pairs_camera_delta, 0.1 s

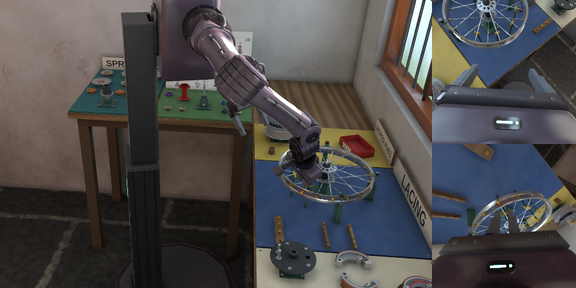R 273 114 1467, 14 54 83, -54 -66 52, 15. L 136 -59 1667, 42 91 -2, -72 33 -61, 110. Base. Camera 952, 4 -87 -50

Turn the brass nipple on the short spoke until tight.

R: position x=+4 y=-1 z=+7 rotation rx=-9.3 ry=-4.0 rz=-1.7 | L: position x=+0 y=+0 z=+0 | base forward=+0 left=+0 turn_left=+0.0
